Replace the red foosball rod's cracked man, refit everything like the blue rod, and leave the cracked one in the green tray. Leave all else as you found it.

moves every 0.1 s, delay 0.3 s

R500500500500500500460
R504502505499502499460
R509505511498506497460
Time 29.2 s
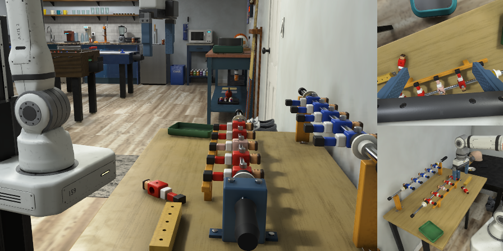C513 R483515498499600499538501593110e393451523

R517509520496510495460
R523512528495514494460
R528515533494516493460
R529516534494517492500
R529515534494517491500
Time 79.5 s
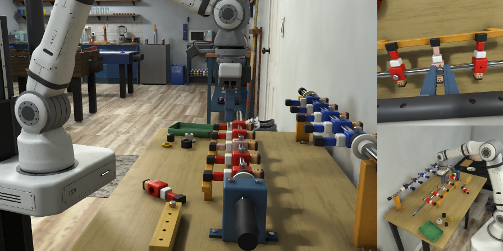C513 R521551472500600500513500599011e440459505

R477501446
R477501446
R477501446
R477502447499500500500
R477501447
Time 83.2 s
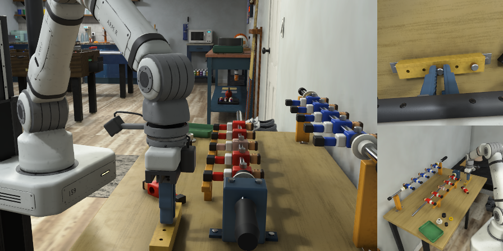C513 R491577405500600500513500599011e441473470

hold
R500498500
R500496501
R500488501
R500478502
R503466507
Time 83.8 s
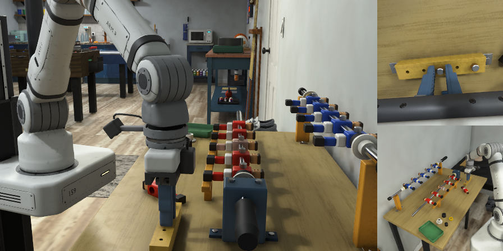C513 R491577405500600500513500599024e441473470

R507459514
R512461522
R515469529
R520479539
R524486546
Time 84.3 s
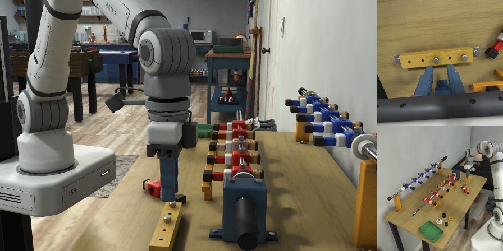C513 R493562409501600500513500599024e438468477

R527493551
R528497552
R528500553
R528500552501500500500
R528500552
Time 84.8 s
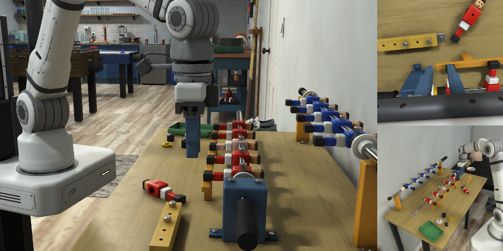C513 R504554430500600499513501599024e439463489

R528500552
R528500553
R527500552
R524500545
R519501537
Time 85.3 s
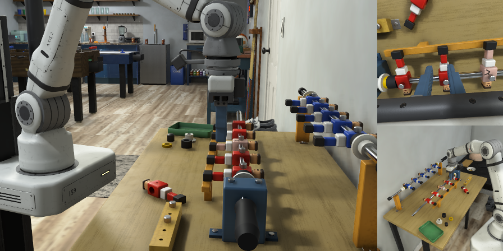C513 R519554456500600500513500599024e444462499

R513507525
R508513515
R504516507
R501514502
R500511500
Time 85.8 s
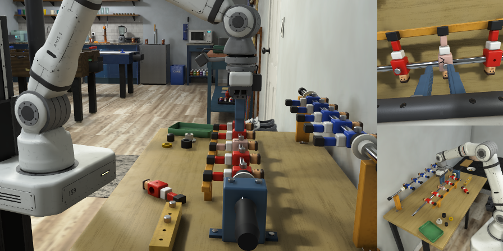C513 R529556474500600500513500599024e448463504

R500508499
hold
hold
R500501500500500501476
hold
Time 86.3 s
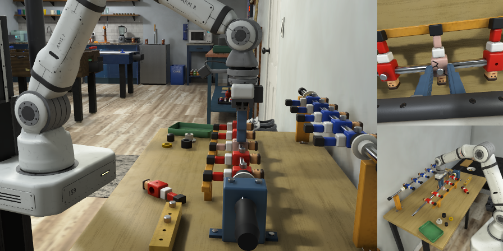C513 R530562475501600500513500599024e450464503

R500501500500500500500
hold
hold
R500496500
R500490500
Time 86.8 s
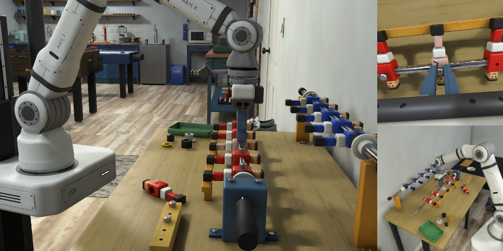C513 R530562475500600500513500599011e450464503

R500484500
R499478500
R499475498
R497479496
R495484488
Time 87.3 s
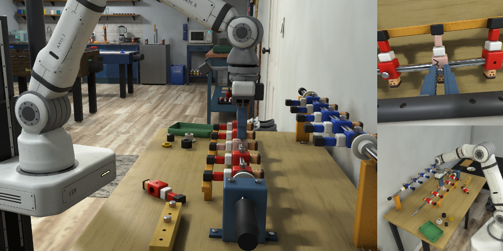C513 R530556475500600500513500599011e449463504

R489490479
R484496466
R480499456
R477501449
R475502447
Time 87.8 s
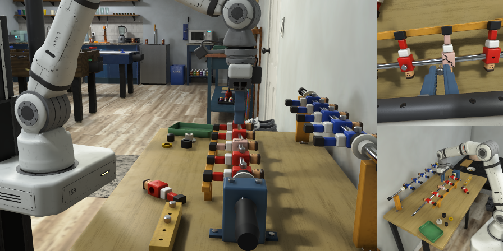C513 R525550465500600500513500599011e445462502

R475502446
R475501446
R475501446
R475502446
R475502446
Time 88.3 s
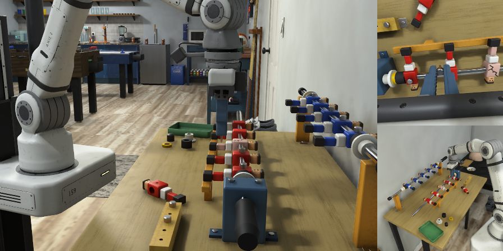C513 R514551441500600501513499599011e441463492

R475502446
R476501446
R476501447
R477503449
R478507454499500500500
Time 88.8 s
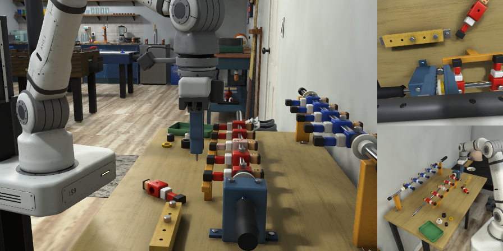C513 R499551412500600501513499599011e440467480

R483512463
R488518473
R492527482
R494535489
R497534494
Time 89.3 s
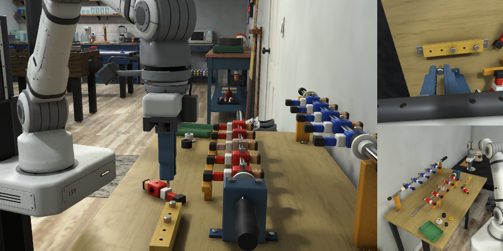C513 R490556394500600500513500599011e439474468

R500526498
R500514500
hold
hold
hold
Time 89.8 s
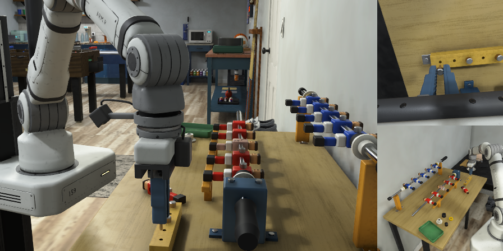C513 R489570391500600500513500599011e441478463

hold
R500501500
R500503500
R500505500
R500506500
R500506501
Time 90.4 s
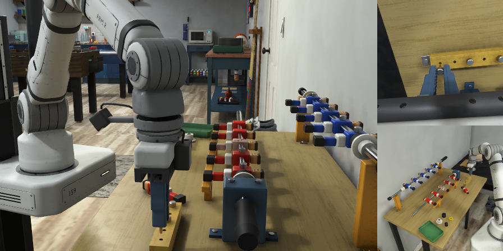C513 R489571391500600500513500599011e441478463

R500506501
R500505500
R500505500
R500505500
R500506500
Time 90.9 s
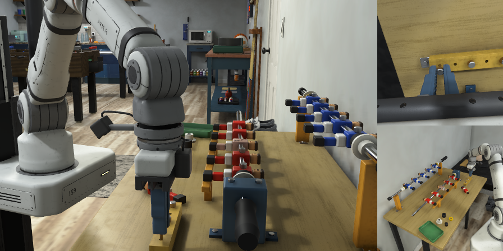C513 R489574391500600500513500599011e441479462

R500506500
R499506500
R499504500
hold
hold
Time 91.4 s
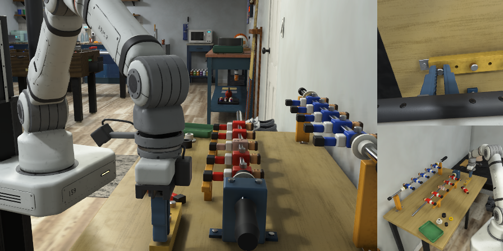C513 R489577391500600500513500599011e442480461

R500499500500500500523
R500498500
R500497500
R500496500
R500488501
R501477503
R503465509
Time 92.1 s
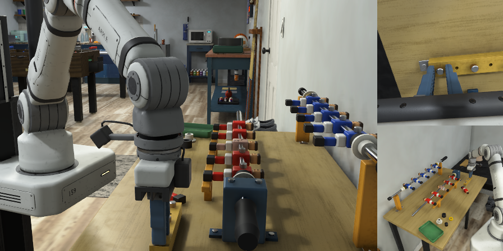C513 R489576391500600500513500599032e442480462

R506459516
R509461525
R512468533
R517479544
R520488551
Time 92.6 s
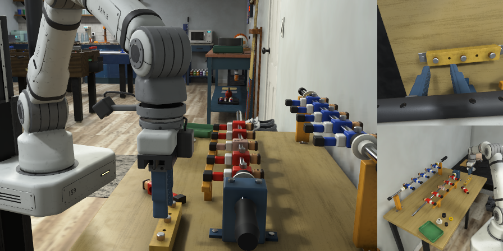C513 R491560396500600500513500599034e439473469

R521495556
R522498557
R522499558
R522500558
R522500558
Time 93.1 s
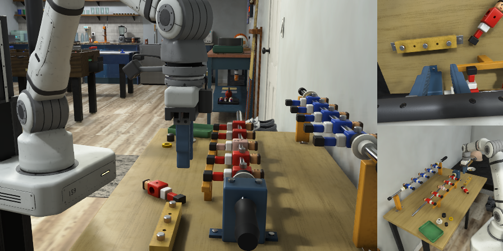C513 R500554418500600499513501599034e439465484

R522500557
R522500557
R521499557
R521500558501500500500
R522500558
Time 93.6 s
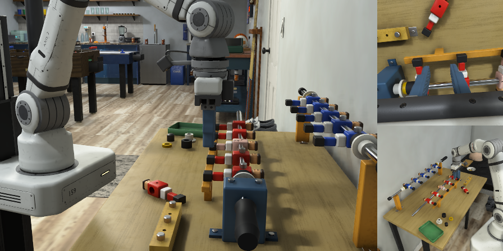C513 R513554450500600499513501599034e440461497

R522500558
R522499557
R522499557
R522500557
R522500558
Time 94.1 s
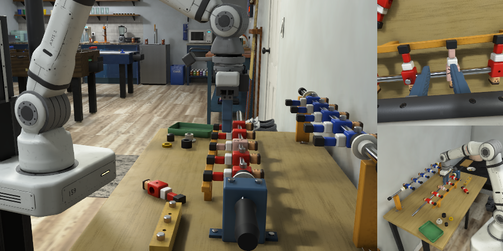C513 R524554476500600499513501599034e443460507

R521500557
R521500556
R520500553
R517504545
R513509534
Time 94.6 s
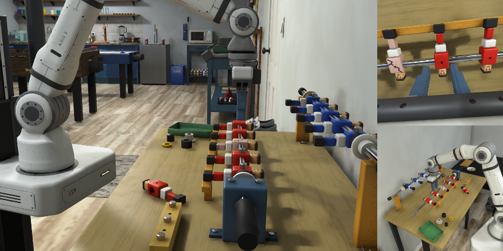C513 R535554504500600499513501599034e450463516

R508518521501500500500
R505524512
R502523505
R500518502
R499513500
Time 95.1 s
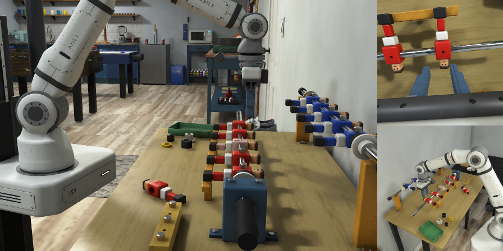C513 R543560523500600500513500599034e457467521

R500510500
hold
R500502500
hold
hold
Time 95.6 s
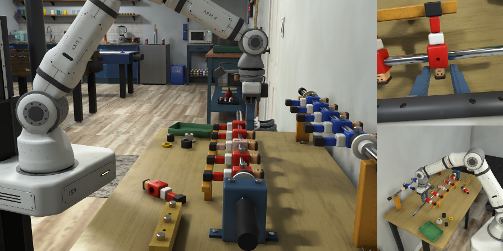C513 R543567523500600500513500599034e459468521

hold
R500499500500500500466
hold
hold
hold
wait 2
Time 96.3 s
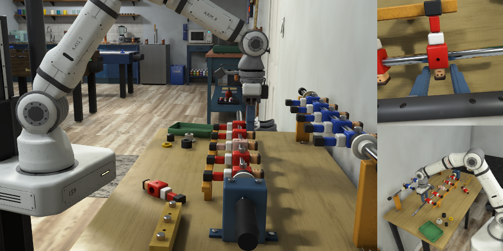C513 R543567523500600500513500599025e459468521

R500500504
R501500512
R502500524
R503500535
R504500544
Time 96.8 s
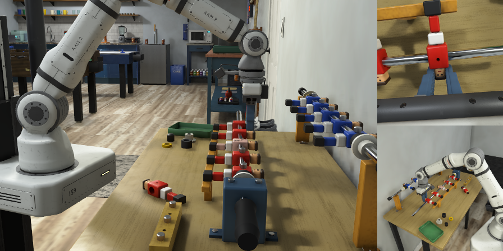C513 R543567524500600500513500599017e459468522

R505500550
R505500552
R505500553
R504500552
R505500552
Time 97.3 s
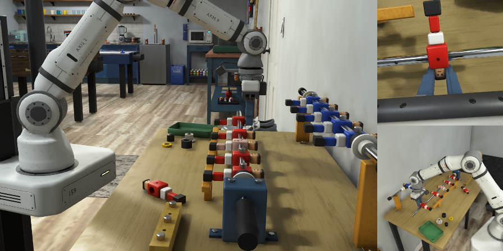C513 R546567546500600500513500599017e462471531

R504500549
R504500545
R501498536
R495496527
R486492516
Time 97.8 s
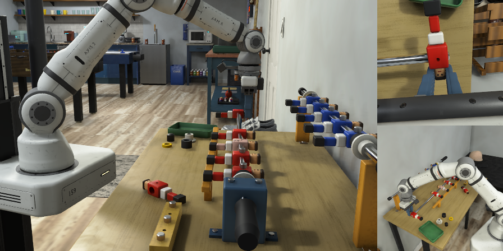C513 R549567569500600500513500599017e466477543

R476488507
R470487498
R470489489
R472494478
R475500465
